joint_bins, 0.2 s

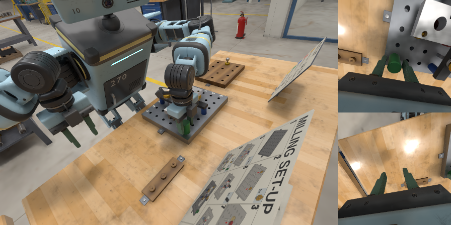R joints 124 72 -68 126 -73 110 -123, 379 -337 173, 0 0 -100, 0 100 0, 45. L joints 128 0 -98 75 -80 85 -106, 517 -60 56, -1 0 -100, -2 100 0, 44. Torso joints 366. Base. Camera 812 -376 508, -58 49 -65, 73 66 -15

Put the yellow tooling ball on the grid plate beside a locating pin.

128 128 128 128 128 128 128 105 132 128 132 127 131 133 127 101 128 128 128 128
